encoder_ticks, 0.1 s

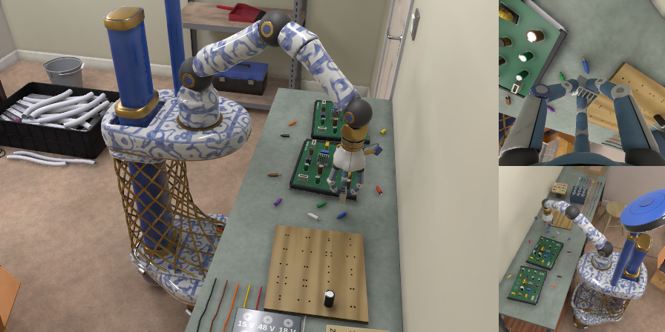R joints 12 49 -20 76 17 58 52, 570 -234 104, -1 -1 -100, 5 -100 1, 16, tips 0 -15 146, 13 8 146, -15 8 146. Torso joints 539. Base. Camera 515 -1259 940, -17 78 -61, 98 22 0
2187,2600,1817,2917,2242,2710,2636,16,0,-15,146,13,8,146,-15,8,146,539,0,0,2048

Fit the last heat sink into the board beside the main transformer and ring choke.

2119,2572,1817,2970,2239,2688,2692,1,0,-10,145,4,5,142,-5,5,141,539,0,0,2048
